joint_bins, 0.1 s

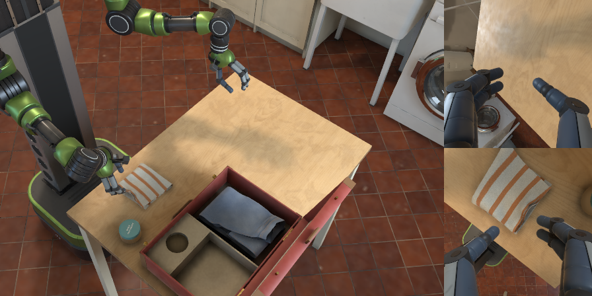R joints 3 0 88 44 -109 45, 449 -132 73, 16 26 -95, 68 -73 -9, 57, tips 0 -37 146, 12 36 147, -12 36 147. L joints 26 1 103 9 -107 -12, 521 372 162, 65 0 -76, -74 -25 -63, 45, tips 0 32 146, 12 -30 147, -12 -30 147. Torso joints 763. Base. Camera 1188 -614 1323, -36 50 -79, 77 63 5

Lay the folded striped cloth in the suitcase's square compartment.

121 124 133 119 129 122 127 128 128 128 128 128 128 128 129 128 128 128 128 128 128 128 91 128 128 128 128 128 128 128 128 128 128 128 128 128
